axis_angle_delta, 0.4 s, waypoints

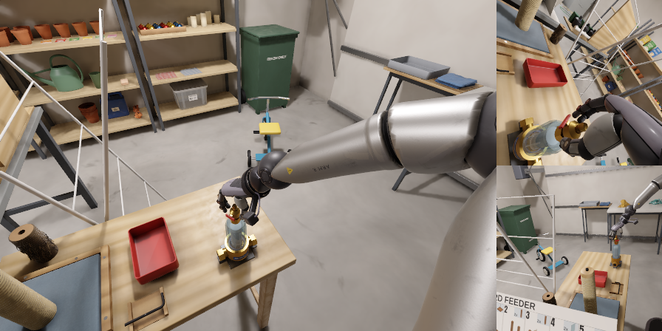R 474 -85 203, 0 0 -100, 77 64 0, 34, tips 13 16 104, 20 62 105, 5 63 105, -8 34 56. Base. Camera 131 -23 653, 73 -21 -66, -28 -96 0

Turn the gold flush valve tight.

position: 0.2 -0.4 1.2; rotation: 0.00 0.00 1.00 55.3; gripper: 3.4; thumb: 0.0 0.1 0.0; index: 0.0 0.0 0.0; middle: 0.0 0.1 0.0; ring: 0.0 0.0 0.0
base: 0.0 0.0 0.0
